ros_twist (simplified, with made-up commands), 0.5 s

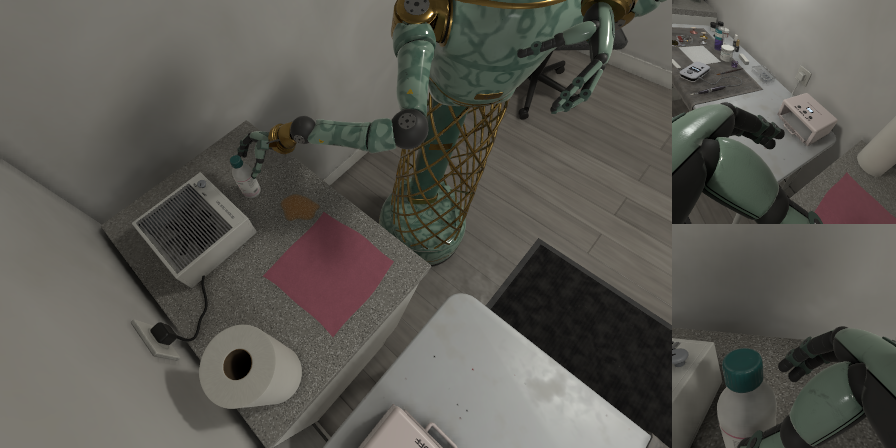R 227 -575 99, 34 -58 -75, -86 -50 0, 63, tips 13 1 105, 18 76 105, 3 77 105. L 318 -34 375, 20 -85 -49, -91 -35 22, 81, tips 13 10 103, 18 -89 104, 3 -89 105. Camera 733 -320 727, -46 -6 -88, 1 100 -7

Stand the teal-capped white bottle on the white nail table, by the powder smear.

right_twist: {linear: {x: 0.019, y: -0.032, z: -0.042}, angular: {x: 0.00, y: 0.00, z: 0.00}}
right_gripper: {position: 0.056}
right_thumb: {thumb_x: 0.000, thumb_y: 0.001, thumb_z: 0.001}
right_index: {index_x: 0.000, index_y: 0.001, index_z: 0.000}
right_middle: {middle_x: 0.000, middle_y: -0.001, middle_z: 0.000}
left_twist: {linear: {x: 0.000, y: 0.001, z: 0.000}, angular: {x: 0.00, y: 0.00, z: 0.00}}
left_gripper: {position: 0.081}
left_thumb: {thumb_x: 0.000, thumb_y: 0.000, thumb_z: 0.000}
left_index: {index_x: 0.000, index_y: 0.000, index_z: 0.000}
left_middle: {middle_x: 0.000, middle_y: 0.000, middle_z: 0.000}
